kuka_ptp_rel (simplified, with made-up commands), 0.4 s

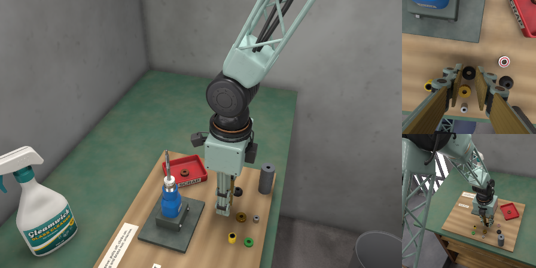R joints 8 36 120 0 23 -8, 675 -87 65, 1 0 -100, 0 -100 0, 25. Torso joints 148. Camera 555 454 727, 25 -74 -62, -95 -32 0

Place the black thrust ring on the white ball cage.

PTP_REL {A1 -0.44, A2 -6.20, A3 -3.19, A4 0.02, A5 9.39, A6 0.42}
GRIP(19.5)
